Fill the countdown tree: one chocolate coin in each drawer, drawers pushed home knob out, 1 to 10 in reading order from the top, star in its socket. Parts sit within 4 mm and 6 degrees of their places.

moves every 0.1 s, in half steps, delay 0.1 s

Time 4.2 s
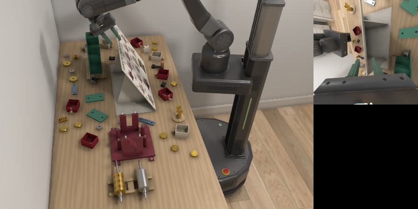C542 R458705588549586510415550484036e515622591

R525534506
R525536506
R523536505
R523536505
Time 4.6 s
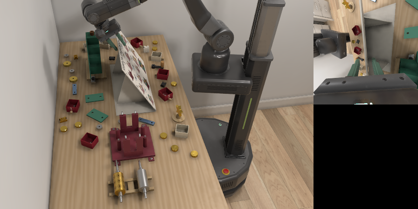C542 R463713589549586510415550484036e516620591

R521532505
R516522503
R510512502
R506506501
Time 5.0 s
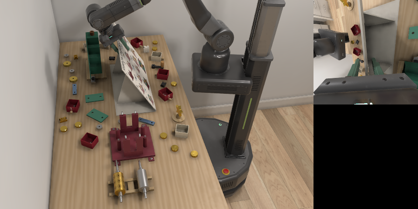C542 R466719590549586510415550484036e517620591

hold
hold
R502498500500500500464
hold
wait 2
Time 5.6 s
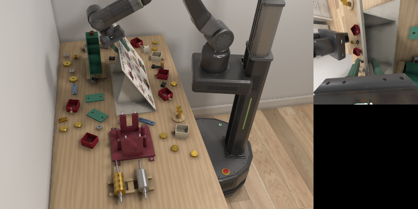C542 R467720590549586510415550484036e517620591

hold
hold
hold
hold
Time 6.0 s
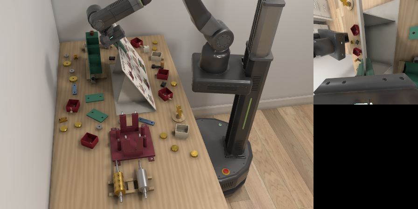C542 R467720590549587510415550484003e517620591

R502494500
R500492500
R500486500
R500484502
R500486502
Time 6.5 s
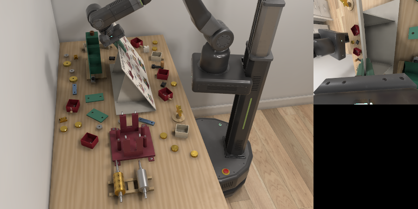C542 R466718589549587510415550484003e517620591

R500488502
hold
hold
R502498500
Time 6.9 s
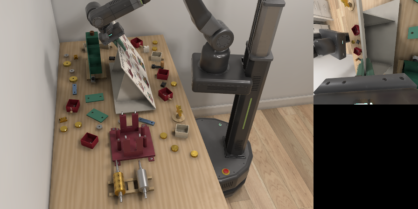C542 R466717589549587510415550484003e517620591

hold
R502496500
R502492502
R502484502
R503470503
R508456502
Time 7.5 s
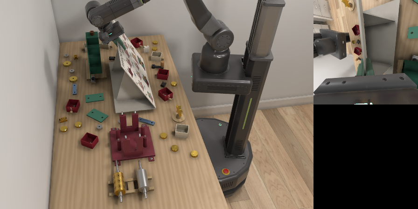C542 R466715590549587510415550484003e518619591

R518442502
R530432503500502498500
R544430504500504500500
R558434505498504500500
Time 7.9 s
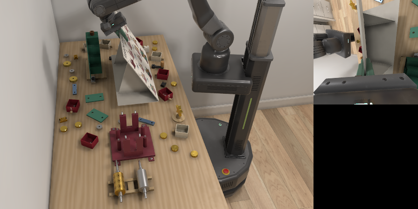C542 R470702590550586509415550485003e524615593

R573444504498506500500
R584456502500508498500
R588470499500508498500
R589480497500508500500
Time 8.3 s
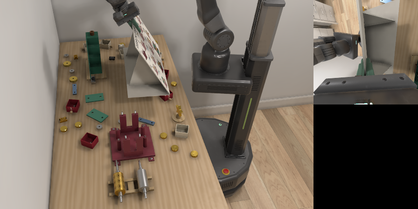C542 R486692590550586507414550489003e540606597

R579486497500508500500
R564490498500508498500
R543494499
R525494499
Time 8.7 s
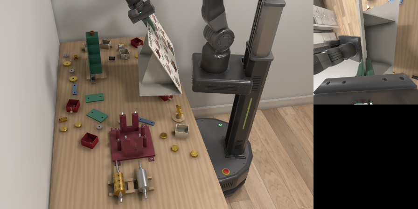C542 R502690590550586503414550494003e555601601

R510496500
hold
hold
hold
hold
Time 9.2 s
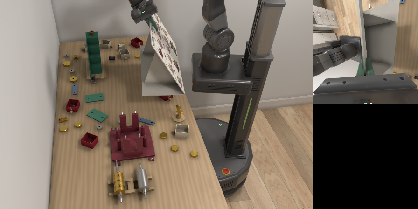C542 R504689590550586504414550494003e558600601

B499506502
B497516507
B496527512
B494537516
B492547520
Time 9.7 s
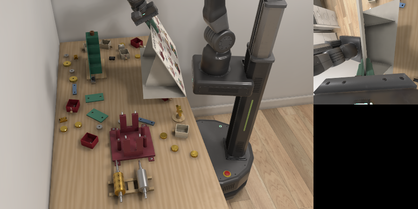C542 R505689582550586504414550492003e559600594

B490554523
B490559525
B489563527
B488565528
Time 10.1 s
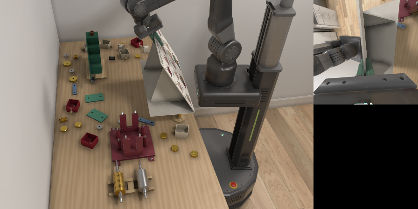C542 R510689553550586508415550487003e563600569

B488565528
B489563527
B490558525
B491552523
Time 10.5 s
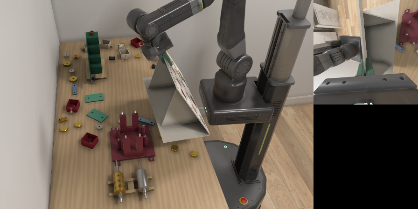C542 R519689517549586512416550479003e570600538

B492544520
B494535515
B496525510
B498514506
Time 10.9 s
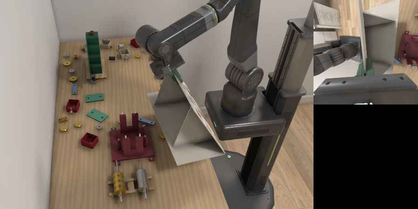C542 R527689493548586515417550474003e577600517

hold
hold
hold
hold
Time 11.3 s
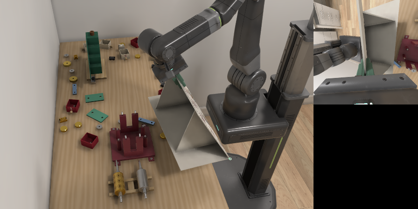C542 R529689489548586515418550474003e578600514

hold
hold
hold
R501498494
R502500482500502500500
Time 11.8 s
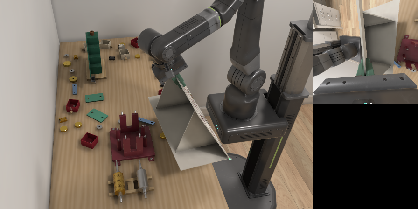C542 R529689489548586515418550474003e578600514

R500502461500504500500
R501502441500508498500
R499504420500508498500
R500506408500510500500
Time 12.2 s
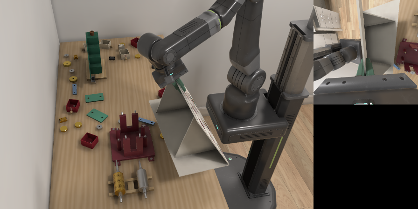C542 R529690481548586514417550476003e576601510

R501508402500510500500
R504510400500508500500
R507514401498506500500
R511518402498504500500
